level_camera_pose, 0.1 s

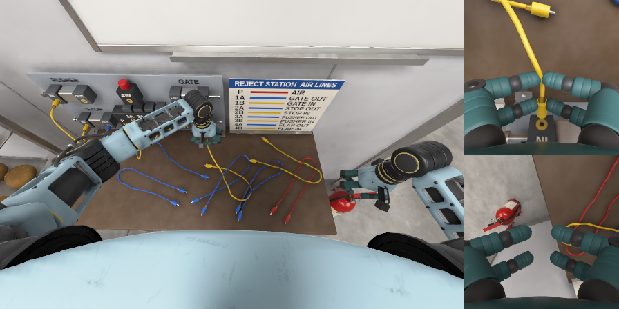R 390 544 162, 0 100 0, -95 0 31, 20, tips 19 -18 109, 19 18 109, -19 18 109, -19 -18 109. L -100 606 382, 1 100 4, -100 1 2, 0, tips 18 8 107, 19 -8 108, -19 -11 107, -19 12 107. Base. Head 1 62. Camera 675, 0 88 47, 100 0 0
R598636291500600500405500531020t500500500i500500500m500500500r500500500 L475652346501600504400501502000t500500500i500500500m500500500r500500500 B500500500 E500500

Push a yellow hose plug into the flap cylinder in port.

Rt500499499 Lt500489492i500517485m500516486r500484487
